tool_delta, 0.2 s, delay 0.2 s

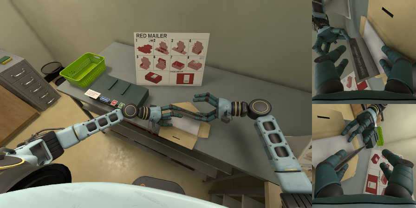R 191 477 321, -89 36 29, -22 -88 42, 79, tips 18 -48 131, 19 48 131, -19 48 131, -19 -48 131. L 88 536 302, 93 37 7, -37 93 0, 79, tips 19 47 131, 19 -48 131, -19 -48 131, -19 48 131. Base. Head 10 54. Camera 1395, 0 81 58, 100 0 0

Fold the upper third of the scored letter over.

R527469512500501497501t500500500i500500500m500500500r500500500 L500504501500500500511t500511498i500500500m500500500r500506500 B500500500
